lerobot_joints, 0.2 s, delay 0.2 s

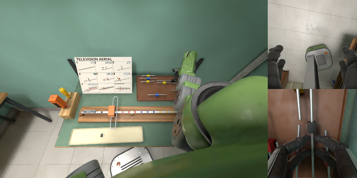R joints 49 55 -4 36 147 106 122, 477 -645 32, 1 0 -100, 91 -41 1, 9, tips 18 -13 147, 18 12 146, -18 13 147, -18 -12 146. L joints 100 -31 78 71 74 -164 138, 20 539 135, 0 0 -100, 96 -28 0, 126, tips 18 74 147, 18 -74 147, -18 -74 147, -18 74 147. Torso joints 780. Base. Head -25 55. Camera 97 -32 756, 52 -24 -82, -42 -91 0
{"right_j1.pos": 48.6, "right_j2.pos": 55.3, "right_j3.pos": -4.1, "right_j4.pos": 36.3, "right_j5.pos": 146.8, "right_j6.pos": 105.7, "right_j7.pos": 122.0, "right_grip.pos": 7, "right_thumb_x.pos": 18.5, "right_thumb_y.pos": -12.9, "right_thumb_z.pos": 146.6, "right_index_x.pos": 18.4, "right_index_y.pos": 12.4, "right_index_z.pos": 146.2, "right_middle_x.pos": -18.4, "right_middle_y.pos": 12.5, "right_middle_z.pos": 146.6, "right_ring_x.pos": -18.4, "right_ring_y.pos": -12.4, "right_ring_z.pos": 146.2, "left_j1.pos": 100.2, "left_j2.pos": -30.7, "left_j3.pos": 77.6, "left_j4.pos": 71.4, "left_j5.pos": 74.4, "left_j6.pos": -164.1, "left_j7.pos": 137.8, "left_grip.pos": 100, "left_thumb_x.pos": 18.4, "left_thumb_y.pos": 74.0, "left_thumb_z.pos": 146.6, "left_index_x.pos": 18.4, "left_index_y.pos": -74.1, "left_index_z.pos": 146.5, "left_middle_x.pos": -18.4, "left_middle_y.pos": -74.1, "left_middle_z.pos": 146.5, "left_ring_x.pos": -18.4, "left_ring_y.pos": 74.1, "left_ring_z.pos": 146.5, "t1.pos": 780.1, "forward.pos": 0.0, "left.pos": 0.0, "turn_left.pos": 0.0, "pan.pos": -25.0, "tilt.pos": 55.1}

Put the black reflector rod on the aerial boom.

{"right_j1.pos": 48.6, "right_j2.pos": 55.2, "right_j3.pos": -4.1, "right_j4.pos": 36.4, "right_j5.pos": 146.9, "right_j6.pos": 105.6, "right_j7.pos": 122.0, "right_grip.pos": 0, "right_thumb_x.pos": 18.5, "right_thumb_y.pos": -6.8, "right_thumb_z.pos": 146.7, "right_index_x.pos": 18.4, "right_index_y.pos": 8.4, "right_index_z.pos": 146.2, "right_middle_x.pos": -18.4, "right_middle_y.pos": 7.5, "right_middle_z.pos": 146.6, "right_ring_x.pos": -18.4, "right_ring_y.pos": -8.5, "right_ring_z.pos": 146.2, "left_j1.pos": 100.2, "left_j2.pos": -30.7, "left_j3.pos": 77.7, "left_j4.pos": 71.4, "left_j5.pos": 74.4, "left_j6.pos": -164.1, "left_j7.pos": 137.8, "left_grip.pos": 100, "left_thumb_x.pos": 18.4, "left_thumb_y.pos": 74.0, "left_thumb_z.pos": 146.6, "left_index_x.pos": 18.4, "left_index_y.pos": -74.1, "left_index_z.pos": 146.5, "left_middle_x.pos": -18.4, "left_middle_y.pos": -74.1, "left_middle_z.pos": 146.5, "left_ring_x.pos": -18.4, "left_ring_y.pos": 74.1, "left_ring_z.pos": 146.5, "t1.pos": 780.1, "forward.pos": 0.1, "left.pos": 0.0, "turn_left.pos": 0.0, "pan.pos": -25.0, "tilt.pos": 55.1}
